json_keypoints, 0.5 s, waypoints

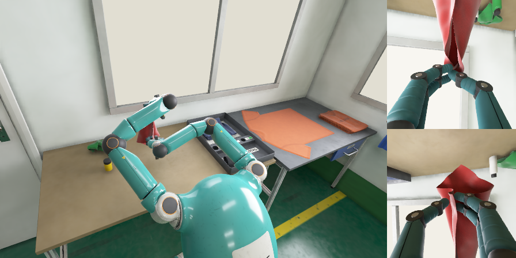R 573 112 990, 91 -18 -38, 20 98 0, 9, tips 0 -13 145, 12 13 146, -12 13 146. L 613 118 1199, 87 12 -47, -14 99 0, 0, tips 0 3 141, 12 -6 144, -12 -7 145. Base. Camera -365 427 1727, 71 -44 -55, -48 -87 8
{"right": {"points": [464.7, 133.7, 1035.6, 570.5, 97.5, 989.7, 576.2, 125.7, 989.7], "thumb": [0.0, -13.0, 145.0], "index": [11.5, 13.1, 146.4], "middle": [-11.5, 12.7, 146.4]}, "left": {"points": [508.1, 103.6, 1255.4, 611.6, 128.1, 1199.0, 614.4, 108.3, 1199.0], "thumb": [0.0, 2.6, 141.1], "index": [11.5, -5.6, 144.4], "middle": [-11.5, -6.7, 144.8]}, "base": [0.0, 0.0, 0.000]}

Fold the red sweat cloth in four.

{"right": {"points": [465.0, 133.7, 1035.9, 571.6, 101.8, 989.9, 575.6, 121.4, 989.9], "thumb": [0.0, -7.9, 145.1], "index": [11.5, 7.9, 146.2], "middle": [-11.5, 7.6, 146.2]}, "left": {"points": [507.9, 103.8, 1255.6, 611.4, 128.4, 1199.1, 614.2, 108.6, 1199.2], "thumb": [0.0, -10.5, 133.2], "index": [11.5, 7.3, 138.0], "middle": [-11.5, 6.8, 138.5]}, "base": [-0.1, 0.0, 0.000]}
